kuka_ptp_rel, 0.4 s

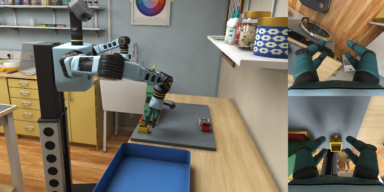R joints 104 51 -118 98 108 -79 147, 441 -240 956, -22 6 -97, -27 -96 0, 48, tips 18 -32 131, 19 32 131, -19 32 131, -19 -32 131. L joints 122 105 -103 131 96 -109 -45, 303 399 1081, -1 0 -100, -30 95 0, 50, tips 19 33 131, 19 -33 131, -19 -33 131, -19 33 131. Torso joints 742. Base. Camera 313 -1292 1417, 8 95 -30, 100 -8 2

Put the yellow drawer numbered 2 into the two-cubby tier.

R: PTP_REL {A1 -1.88, A2 -0.40, A3 -0.62, A4 -0.22, A5 -1.71, A6 2.41, A7 0.22}
L: GRIP(48.7)
